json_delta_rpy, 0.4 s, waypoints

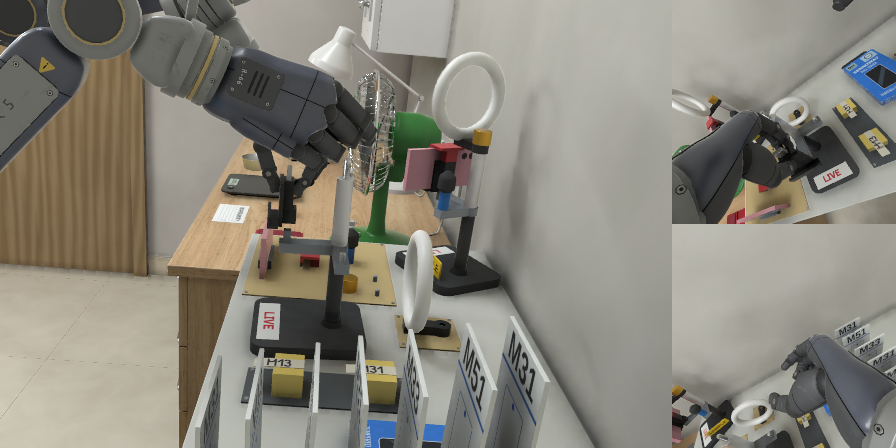R 633 -71 326, 36 78 -50, 91 -42 0, 23, tips 15 20 125, 15 73 126, 7 44 74, -10 40 66, -21 39 59. L 543 81 216, 0 4 -100, -96 -28 -1, 12, tips 16 -33 124, 24 -60 125, 7 -60 124, -10 -43 56, -22 -42 51. Camera 734 -658 453, -15 92 -35, 98 20 9

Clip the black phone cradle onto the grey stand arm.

{"right": {"position": {"x": -0.1, "y": 0.1, "z": 0.0}, "thumb": {"thumb_x": -0.2, "thumb_y": 0.1, "thumb_z": 0.0}, "index": {"index_x": -0.1, "index_y": -0.3, "index_z": 0.0}, "middle": {"middle_x": 0.0, "middle_y": 0.1, "middle_z": 0.2}, "ring": {"ring_x": -0.1, "ring_y": 0.3, "ring_z": 0.0}, "little": {"little_x": 0.1, "little_y": 0.1, "little_z": 0.5}}, "left": {"position": {"x": 0.6, "y": 0.8, "z": -1.1}, "rotation": {"roll": -0.2, "pitch": 0.0, "yaw": -0.3}, "grip": 0.00, "thumb": {"thumb_x": 3.1, "thumb_y": -24.2, "thumb_z": -9.1}, "index": {"index_x": -2.2, "index_y": 11.7, "index_z": -4.5}, "middle": {"middle_x": -1.1, "middle_y": 11.6, "middle_z": -5.6}, "ring": {"ring_x": -0.1, "ring_y": -0.3, "ring_z": -0.2}, "little": {"little_x": 0.7, "little_y": 0.9, "little_z": 0.8}}}
